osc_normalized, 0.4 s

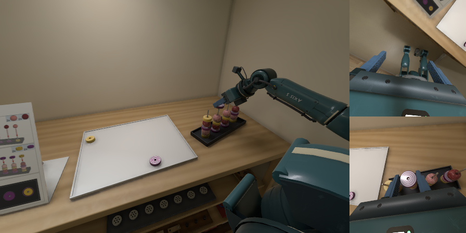R 413 -602 161, 71 -5 -71, -8 -100 0, 42. L 375 181 323, 0 0 -100, 0 -100 0, 110. Base. Head -41 31. Camera 97 -59 447, 65 -56 -51, -66 -76 0

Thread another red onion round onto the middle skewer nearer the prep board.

[-0.004, 0.002, -0.197, 0.000, 0.000, 0.000, 0.38, 0.000, 0.000, 0.000, 0.000, 0.000, 0.000, -1.00, 0.000, 0.000, 0.000, 0.000, 0.000]
